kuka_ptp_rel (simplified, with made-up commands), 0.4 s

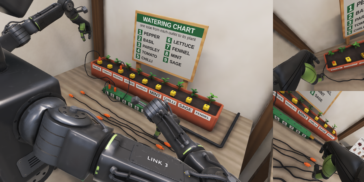R joints 60 72 -74 130 37 -69 71, 439 -275 104, 6 -1 -100, 99 -9 6, 26, tips 16 18 107, 16 75 108, 7 44 74, -10 41 65, -21 39 59. L joints 86 47 -57 57 65 -77 22, 653 412 280, 1 -15 -99, -97 -23 2, 22, tips 15 -21 124, 15 -73 125, 6 -43 74, -10 -40 66, -21 -39 60. Torso joints 414. Base. Camera -97 -470 664, 70 45 -56, 58 -81 8

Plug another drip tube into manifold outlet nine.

R: PTP_REL {A1 -5.54, A2 -1.70, A3 -3.80, A4 -2.10, A5 -6.40, A6 2.95, A7 4.31}
R: GRIP(26.2)
R: SET_thumb({thumb_x -0.4, thumb_y -3.4, thumb_z 1.3})
R: SET_index({index_x -0.4, index_y 2.0, index_z 0.5})
R: SET_middle({middle_x -0.7, middle_y 0.0, middle_z 0.2})
R: SET_ring({ring_x 0.0, ring_y -0.2, ring_z 1.5})
R: SET_little({little_x -0.8, little_y 0.7, little_z 0.9})
L: PTP_REL {A1 -6.53, A2 6.54, A3 0.57, A4 27.47, A5 -2.01, A6 -4.75, A7 19.91}
L: GRIP(22.5)
